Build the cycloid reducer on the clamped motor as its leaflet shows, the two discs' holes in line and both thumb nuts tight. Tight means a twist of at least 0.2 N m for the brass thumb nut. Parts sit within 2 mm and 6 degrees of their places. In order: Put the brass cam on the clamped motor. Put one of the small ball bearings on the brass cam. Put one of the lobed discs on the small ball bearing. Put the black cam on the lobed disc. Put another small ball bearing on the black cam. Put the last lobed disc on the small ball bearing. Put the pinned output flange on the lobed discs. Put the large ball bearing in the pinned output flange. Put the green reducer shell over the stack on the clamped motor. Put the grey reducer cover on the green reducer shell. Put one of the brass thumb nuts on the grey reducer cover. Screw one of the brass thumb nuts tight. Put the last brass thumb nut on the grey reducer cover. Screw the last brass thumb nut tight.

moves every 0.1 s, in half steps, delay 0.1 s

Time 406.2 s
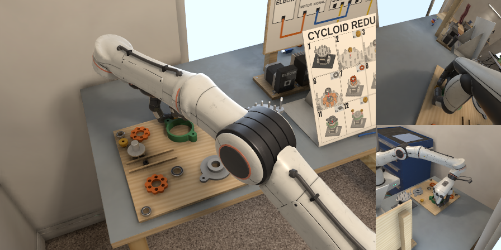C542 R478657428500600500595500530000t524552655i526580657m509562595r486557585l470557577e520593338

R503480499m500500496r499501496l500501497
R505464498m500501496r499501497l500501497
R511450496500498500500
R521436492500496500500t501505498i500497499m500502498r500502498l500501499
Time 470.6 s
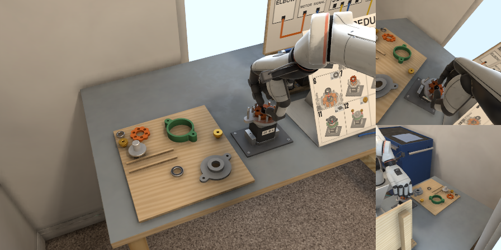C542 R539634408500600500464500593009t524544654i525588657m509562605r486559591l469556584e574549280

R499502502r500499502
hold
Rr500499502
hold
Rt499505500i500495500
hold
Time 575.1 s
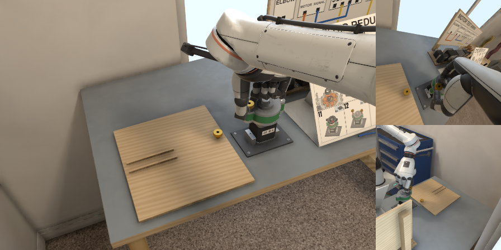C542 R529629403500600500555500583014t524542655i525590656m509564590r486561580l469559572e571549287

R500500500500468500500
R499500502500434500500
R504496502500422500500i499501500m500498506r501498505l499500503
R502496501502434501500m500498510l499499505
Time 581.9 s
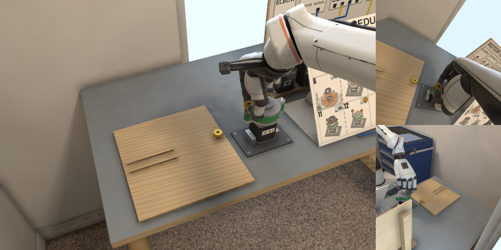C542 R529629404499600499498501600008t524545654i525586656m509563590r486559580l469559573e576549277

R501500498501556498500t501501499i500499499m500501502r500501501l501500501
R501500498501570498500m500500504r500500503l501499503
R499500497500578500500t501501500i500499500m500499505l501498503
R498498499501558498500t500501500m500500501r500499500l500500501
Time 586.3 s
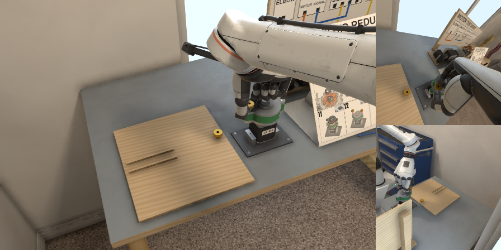C542 R529629403499600501556500583010t524543655i525587657m509562593r486559583l469558575e571549287

Rt501497500i500503500
Rt500496500i499503500
Rt500498500m500500501r500500501l501499501
Rt499500500i500502500
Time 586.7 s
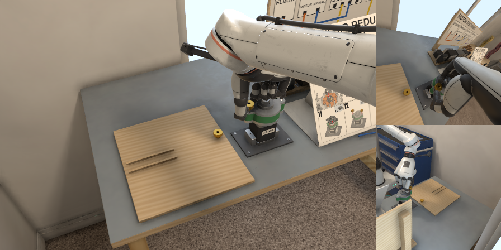C542 R528629403500600500555500583016t524540655i524591657m509562593r486559583l469558575e571549287

Rt500501500
R503498499500494500500
R502498501500466500500m500500502r500499501l500500501
R502498501500438500500t500501500m500499506r500499503l501499505
R501498498500428500500m500500508r500500505l501499506
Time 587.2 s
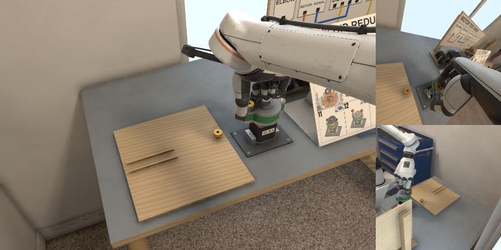C542 R528629404500600500546500589016t524540655i525592657m509562594r486559584l469557576e572548285

R500498500502434501500m500500508r500500505l501499506
R502496501502444501500r500501504l501499503
R502496501501452503500m500500503r500500503l500500502
R502498501501452503500r500500503l500500502
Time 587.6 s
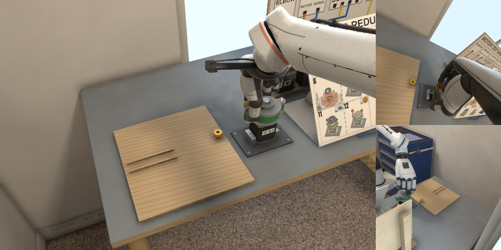C542 R528629404501600499494501600015t524541655i525592657m509562604r486559590l470556583e576549278

R502498501501452503500r500499502
R501498503501452503500r500499502
R499498502501454503500
R499498502500454500500
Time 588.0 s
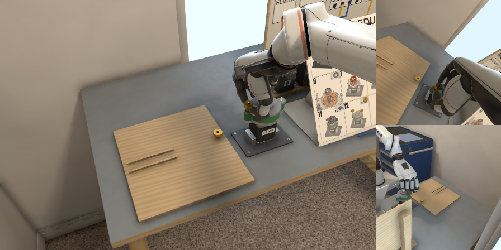C542 R528629404501600500463501593015t524541655i525593657m509562605r486558593l470556585e575549278

R500498500500452500500
R499498502499448502500
R499500502499446502500
R499500502499442502500
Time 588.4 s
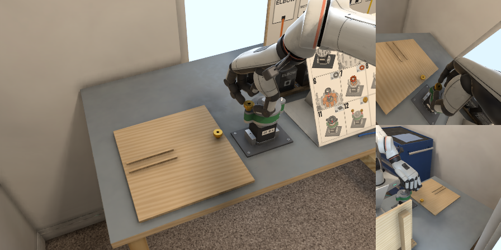C542 R528629405501600500432500573015t524541655i525593657m509562605r486558594l470556585e574548283

R498500499497442501500i500499499
R498500499497456501500t500505500i500494499
R500500500497478501500i500495500
R500498500497510501500
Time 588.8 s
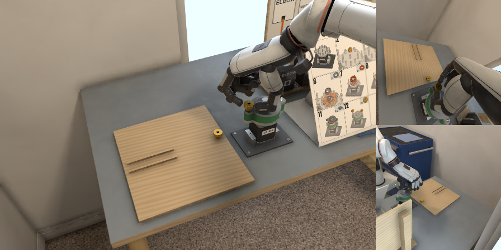C542 R527629405501600501409500541013t524542655i525591656m509562605r486558594l470556585e572549294

R501498498497540501500t500500499i500499499l500500499
R502498496499556502500t501509496i502491495m500500497r500500497l500500497
R502498496502560501500t502516492i503484491m500499495r500500496l501500496
R502498496502558501500t503517492i503484492r500500496l501501496
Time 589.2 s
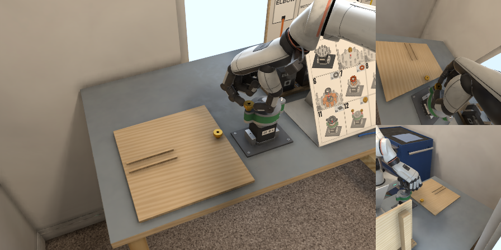C542 R528629405500600499420501560008t523545654i525587656m509562604r486557593l469556584e573549288

R502496496502552501500t503516494i503485494m500500495r500500496l501501496
R502496496503548499500t502514495i502487495m500500495r500500496l501501497
R499496497503548499500t502512496i502489496r500501496l501501497
R499496497503548499500t501509496i501491496m500500496r499501496l500501497
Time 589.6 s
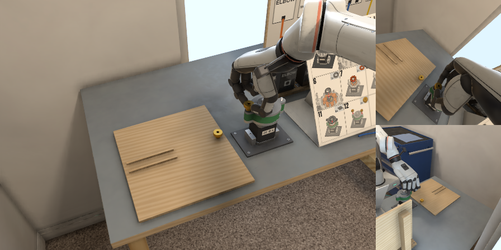C542 R528629404500600499450501587006t524546654i526586656m509562597r486557587l470557578e575549280

R499496497503548499500t501507497i501494497m500500496r499501496l500501497
R499498497501548498500t501504498i500496498m500500496r499501496l500501497
R499498497501548498500t501503499i500497499m500501496r500501496l500501497
R499498497501548498500t501502499i500497499m500502498r500502498
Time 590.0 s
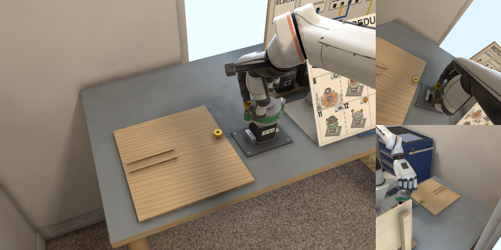C542 R528629404499600499485501599007t524546654i525586656m509561592r486558582l470558575e576549277

R499498497501552498500i500498499l501500500
R499498497500564500500t501502499m500501502r500501501
R501498498500574500500r500500502l501499502
R500498500501568498500t501501500i500498500m500500501r500500501l500500501
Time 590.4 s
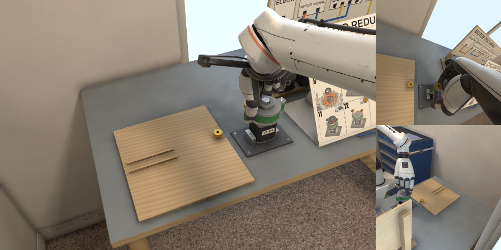C542 R529629403499600500526501597009t524545654i525587656m509563591r486560581l470559573e575548281

R498498499499538497500t500501500i500499500m500500499r500500499l500500499
R500498500499500497500t500500499i500501500
R501498503499458497500t500499500i500502500
R501498503499430497500t501498500i500503500m500500499
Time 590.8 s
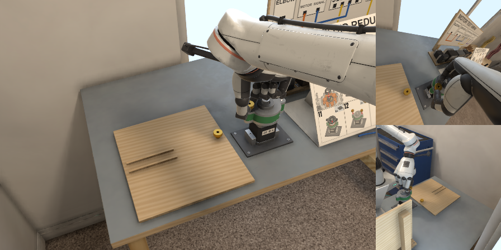C542 R528629403499600500553500585010t523544655i525587657m509563591r486560581l469559573e572549286

R502498501500428500500t500497500i499503500
R502498501502438501500
R502496501502448501500i500502500m500499502r500500501l500500501
R500498500501450503500m500499507r500499503l501498505
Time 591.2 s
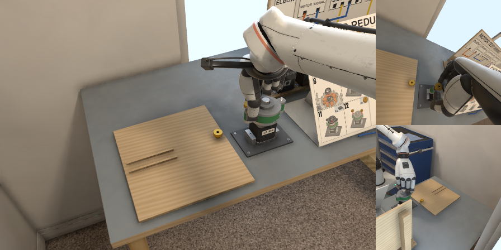C542 R528629404501600499505501600015t524541654i524591657m509563590r486560581l469559573e576549279

R502498501501452503500t501500500m500499508r500498509l500499504
R501498503501454503500m499500509l501498508
R501498503501452503500m499500508r499499504
R501500503499452502500t500501500m500500506r499500503l501499506
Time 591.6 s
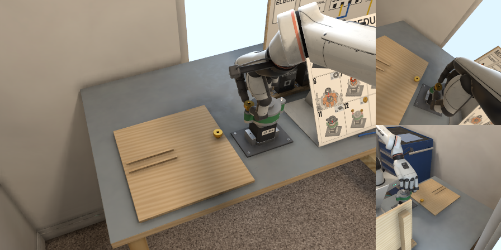C542 R528629404501600500464501593015t524541654i525592657m509562600r486557589l470556580e575549278

R500500500499452502500m500500503r500500503
R500498500499452502500m500500502r500500503
R499498502499448502500r500500502
R497500501499444502500
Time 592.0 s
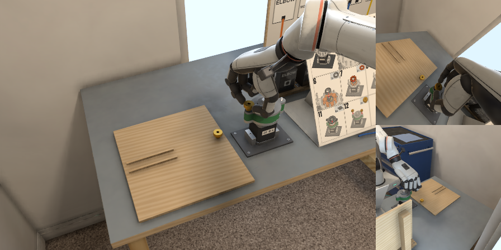C542 R528629405501600500437500577014t524541654i525592657m509562605r486557592l470556584e574548282

R497500501497442501500r500500501
R498498499497446501500t500502501i500497500
R500500500497466501500t500504500i500495500
R500500500497490501500t500504500
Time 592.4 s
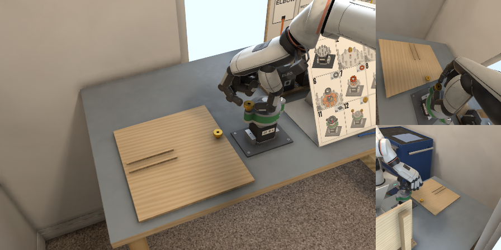C542 R527629405501600501410500544014t524542655i525592657m509562605r486557594l470556585e572549293

R501500498499522502500t501504498i501495498m500500499r500500499l500500499
R502498496499548502500t501511495i502489494m500500496r500500496l500500496
R502498496499560502500t502519491i503483490m500500495r500500496l501500496
R499496497502560501500t502515494i502487493m500500495r500500496l501501496
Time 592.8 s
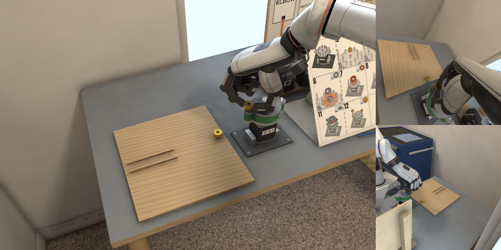C542 R528629405500600500416500554007t524546654i525587656m509562604r486557592l470556583e573549290

R500496496503554499500i502487494m500500495r500500496l501501496
R500496496503552499500t502514495i502488495m500500496r500501496
R499496497503548499500t502512495i502489495m500500496r500501496l500501497
R499496497503548499500t502510496i502491496m500500496r500501496l500501497
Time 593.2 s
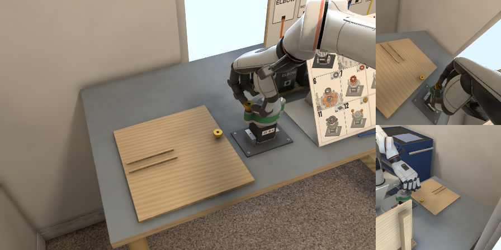C542 R528629404500600499450501587006t524547654i525586655m509562597r486557586l470557578e575549279

R499496497502548501500t502508497i501493497m500500496r500501496l500501497
R499496497502548501500t502506498i501494498m500500496r500501496l500501497
R498496499501548498500t502505498i501495498m500501497r499501497
R498496499501548498500i501496498m500501497r499502498l500501498
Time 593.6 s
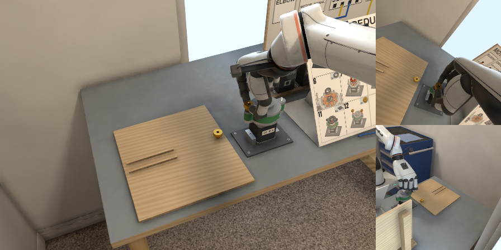C542 R529629404499600499484500599007t524546654i525587656m509562591r486559581l469558574e576549277

R498498499501548498500t501504499i500497499m500502498
R499498497501558498500t501503499i500498499r500502499
R498498499501570498500m500501500
R498498499499576497500t501502499i500498499m500500501r500501500l500500501
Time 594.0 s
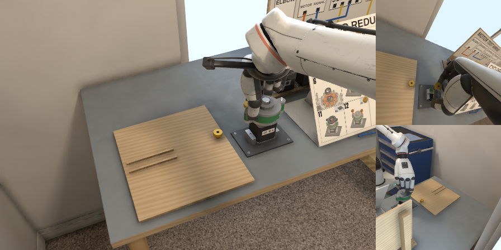C542 R529629404499600500519500598008t524546654i525587656m509564589r486560580l469559572e576549279

R498498499499556497500t500501500i500499500r499500500
R499498502499524497500t500501500i500501500m500500499r500499500l501500500
R499498502499482497500t501499500m500500499l500500499
R501498503499444497500t501499500i500502500
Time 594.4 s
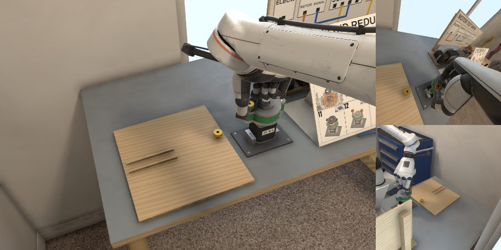C542 R528629403499600500555500584010t523544655i525587657m509564589r485560580l468559573e571549287

R504498502500426500500t501498500i500503500
R502498501500432500500t500497500l501500500
R502496501502442501500
R501496503501450503500
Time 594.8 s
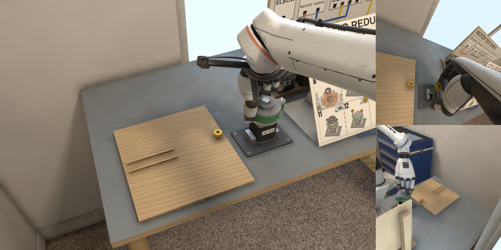C542 R528629404501600499512501599014t524542655i525590656m509564589r486560580l468559572e576549280

R502498501501452503500i499501500m500498507r500499502l500499502
R502500501502454501500m500499508r500498508l501497508
R502498501502454501500t500501500m500501510r500498507l501498505
R499498502499452502500m500500509l501498508
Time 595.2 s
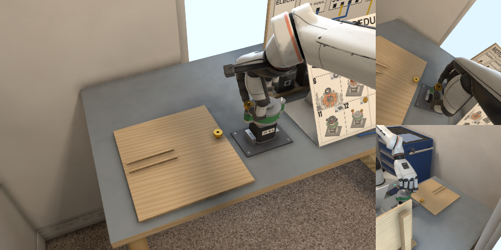C542 R528629404501600500475501597015t524540655i524591657m509562595r486558583l469558575e576549277

R499498502499452502500m500499507r500500503l501499506
R501500503499452502500m500499505r500500503
R500498500499450502500r500500503
R499500502499446502500r500500503
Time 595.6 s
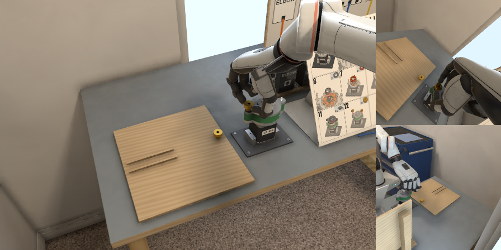C542 R528629405501600500442501581014t524542655i524592657m509562604r486558589l470555583e574548281

R499498502499442502500r500500503
R497500501499440502500r500500503
R498500499497450501500t500504500i500495500l500500501
R500500500497472501500t501504499i501496499r499500500l501500500
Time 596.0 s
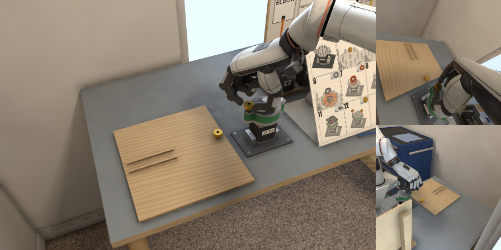C542 R527629405501600501413500550014t524542655i524592657m509562605r486557593l470556584e573549291

R500498500497500501500t501500500i500499500r500500501
R501498498499532502500t500502499i500497499r499500500
R502498496499552502500t501511495i502489495m500500497r500500497l500500497
R502498496502560501500t502520491i504481490m500499495r500500496l500500496
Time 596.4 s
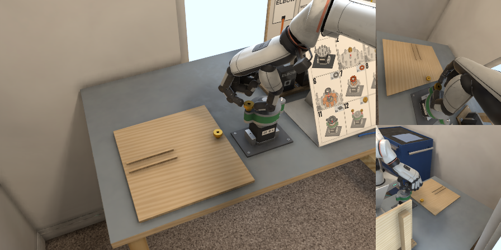C542 R527629405500600500415500553010t524544654i525588656m509562605r486557594l470556584e573549289

R502498496502558501500t503520491i504482491r500500496l501501496
R502496496502552501500t502516494i502486494m500500495r500500496l501501496
R500496496503550499500t502513496i501489496m500500495r500500496
R499496497503548499500t502511496r500501496l500501497
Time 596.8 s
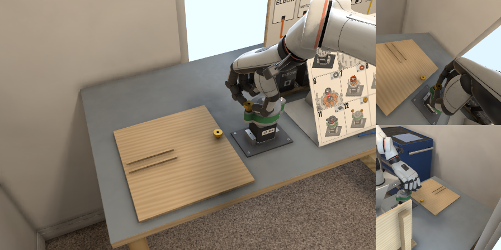C542 R528629405499600499441500580006t524546653i527585655m509561599r486557589l470556579e574548282

R499496497501548498500t502509497i501492497m500500496r500501496l500501497
R499498497501548498500t502506497i501494497m500500496r500501496l500501497
R499498497503548499500t502504498i500496498m500500496r500501496l500501497
R499498497501548498500t501503499i500498499m500501496l500501497
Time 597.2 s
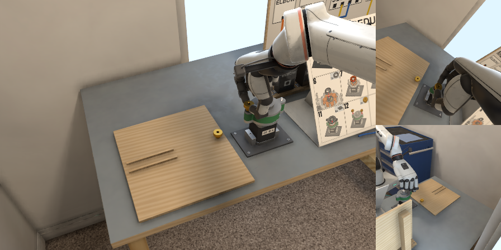C542 R528629404499600499474501596007t524546654i525586656m509561593r486558583l469558575e576549277

R499498497501546498500t501502499i500499499m500502498r499502498
R499498497501550498500m500502500r499502500l501500500
R499498497501560498500m500501502l501500502
R498498499501572498500t502504499i501496499l501500501
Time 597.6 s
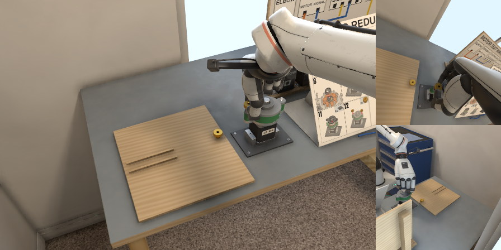C542 R529629404499600500510500600009t524545654i525587656m509563590r486560581l469559573e576549278

R498498499501572498500m500499500
R500498500499548497500t500501500i500499500m500500499l500500499
R500498500499518497500t500499500i500501500r500500499
Ri499502500
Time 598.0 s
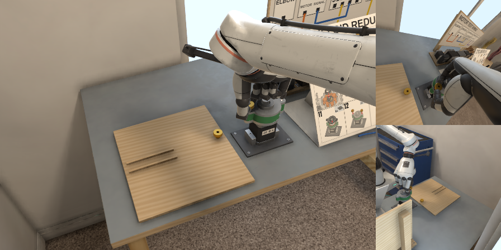C542 R528629403499600501554500584009t524544654i525586656m509563591r486560582l469559574e572549286

R500498500498500499500t501498499i500503499
Rt500498499i499503499
Rt500498500
Rm500499503r500499502l500499502
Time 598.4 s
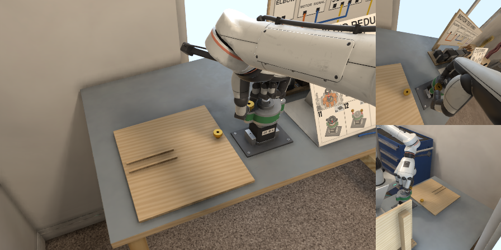C542 R528629403500600500555500583013t524542654i525590655m509563591r486560581l469559573e571549287

Ri500501501m500499508r500496505l501497504
R502500501500494500500t501500500m500498510r500498508l502496505
R502500501500466500500m500500508r500499507l501499507
R502498501500438500500m500500506r500499504l501500505
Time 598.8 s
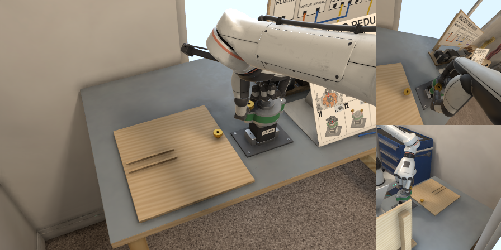C542 R528630404500600500546500589014t524541654i525591656m509562601r486557589l470555579e572548285

R501496498500426500500m500500504r500500503l500501504
R501498498502434501500r500500503
R502498501502446501500l500500502
R502498501502450501500r500500502
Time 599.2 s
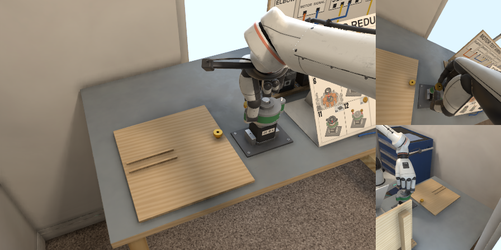C542 R528630404501600499504501600014t524541654i525591656m509561605r486557592l469556583e576549279

R502498501501452503500
R502498501501454503500l501500501
R501498503501454503500
R499498502501452503500m500500501
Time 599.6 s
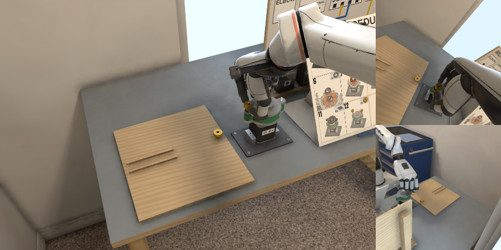C542 R528629404501600500468501595014t524541654i525591656m509561605r486557593l470556584e576549277

R500498500499454502500
R500500500500454500500
R499500502499452502500
R499500502499446502500
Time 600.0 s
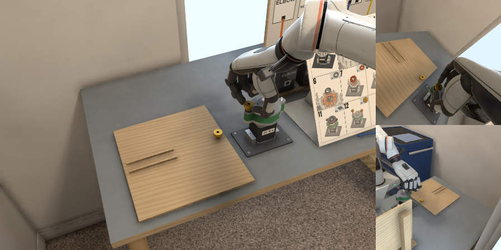C542 R528629404501600500433500574014t524541654i525592656m509561605r486557594l470556585e574548283

R499500502499442502500
R497500501497444501500
R498500499497452501500t500505500i500496500
R500500500497474501500
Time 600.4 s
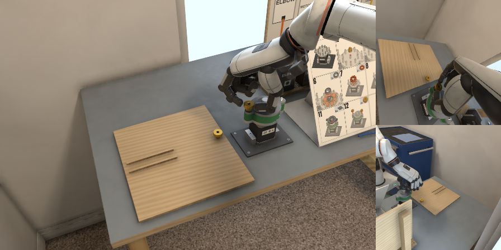C542 R527629405501600501411500545014t524541654i525591656m509561605r486557594l470556585e573549291

R501498498497504501500t500502500i500498499
R501498498499534502500t500507497i501493496m500501497r500501497l500500497
R501498498499554502500t502515493i503486493m500499495r500500496l500500496
R502498496502562501500t503522490i504481490m500500495r500500496l501500496
